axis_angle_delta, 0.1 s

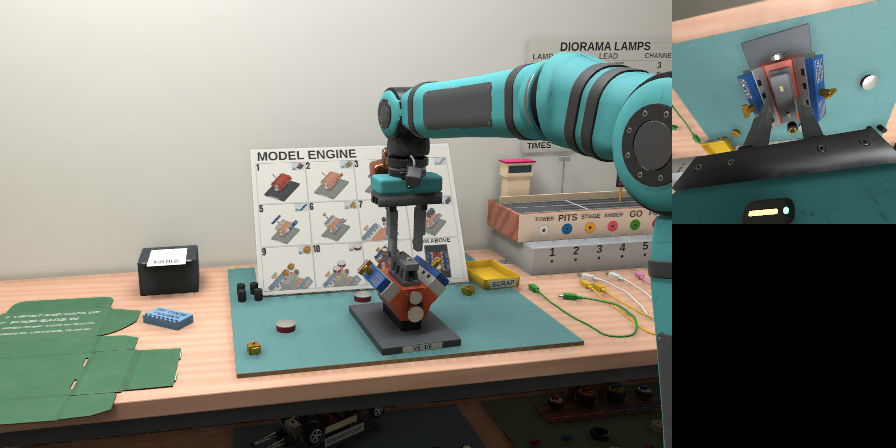R 640 337 165, 0 1 -100, -39 92 1, 35. Camera -433 289 473, 96 15 -24, 15 -99 -1

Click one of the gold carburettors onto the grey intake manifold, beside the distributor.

position: 2.5 -1.6 3.4; rotation: -0.02 0.01 -1.00 3.0
